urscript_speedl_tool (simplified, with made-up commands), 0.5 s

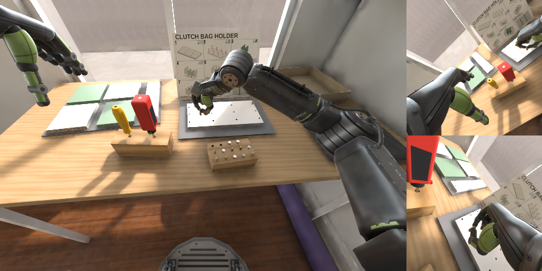R -8 342 436, -5 100 5, -62 -7 78, 0, tips 18 36 106, 19 55 108, 7 44 65, -10 41 58, -22 41 53. L -279 150 282, 0 100 0, 0 0 -100, 96, tips 15 12 123, 21 -106 124, 4 -106 125, -13 -107 122, -28 -104 102. Base. Head 0 47. Camera 455, 0 73 68, 100 0 0

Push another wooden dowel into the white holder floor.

right: speedl(in_tool([-0.067, 0.217, 0.064, 0.00, -0.02, 0.05]), a=5)
right: rq_move(254)
right: set_thumb([0.001, 0.007, -0.005])
right: set_index([0.001, -0.007, -0.004])
right: set_middle([0.000, 0.001, -0.003])
right: set_ring([-0.002, 0.002, -0.004])
right: set_little([-0.001, 0.002, -0.002])
left: speedl(in_tool([0.000, 0.000, 0.000, 0.00, 0.00, 0.00]), a=5)
left: rq_move(0)
left: set_thumb([0.000, 0.000, 0.000])
left: set_index([0.000, 0.000, 0.000])
left: set_middle([0.000, 0.000, 0.000])
left: set_ring([0.000, 0.000, 0.000])
left: set_little([0.000, 0.000, 0.000])
set_base([0.000, 0.000, 0.000])
set_head([0.00, 0.00])
